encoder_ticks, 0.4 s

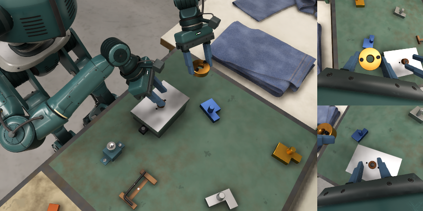R joints 68 13 -64 104 -136 87 44, 504 59 104, 52 33 -78, 54 -84 0, 40. L joints 124 54 -125 113 81 -47 -138, 537 212 134, 57 -21 -80, -35 -94 0, 60. Torso joints 334. Base. Camera 739 -323 746, -29 46 -84, 78 62 7
2822,2196,1317,3226,501,3039,2549,40,3462,2665,629,3328,2974,1511,482,60,334,0,0,2048

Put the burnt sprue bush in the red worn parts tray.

2802,2203,1299,3227,478,3023,2555,40,3464,2665,629,3330,2974,1510,482,50,334,0,0,2048
